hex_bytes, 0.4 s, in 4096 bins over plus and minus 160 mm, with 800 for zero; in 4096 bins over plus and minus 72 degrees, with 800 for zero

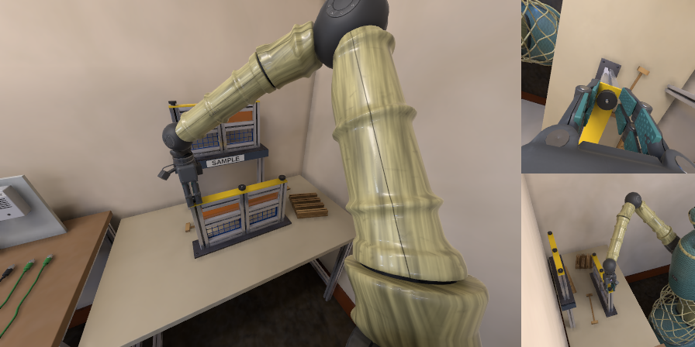R -250 400 515, 0 100 0, -47 0 88, 39. Base. Head -31 30. Camera 678, 0 50 87, 100 0 0

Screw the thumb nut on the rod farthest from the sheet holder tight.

7F480376F7FE8007F9A52800800800800800
